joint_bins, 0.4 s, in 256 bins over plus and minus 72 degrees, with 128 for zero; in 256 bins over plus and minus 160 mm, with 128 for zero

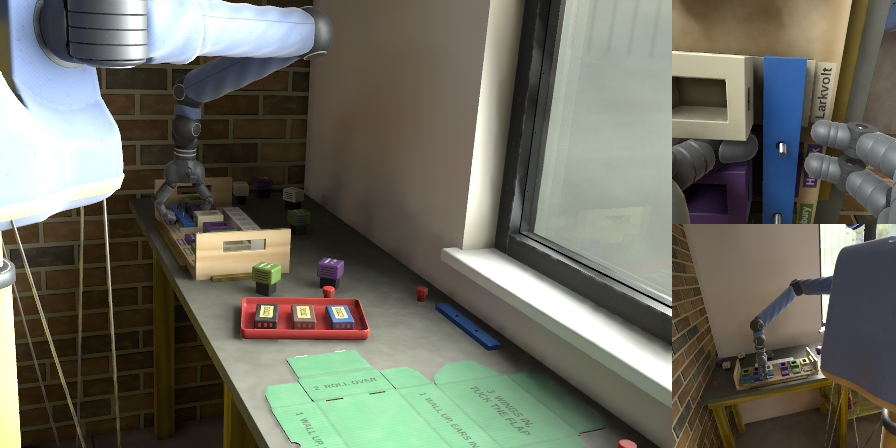R joints 91 8 -115 100 -62 -4 37, 650 129 903, 1 6 -100, -82 58 3, 41, tips 0 -33 159, 15 31 160, -15 29 160. Torso joints 845. Base. Camera -875 -1302 1518, 82 50 -28, 53 -84 6

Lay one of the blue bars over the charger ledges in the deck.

129 128 129 129 127 129 129 64 128 130 128 128 128 128 128 128 128 128 128 128 128
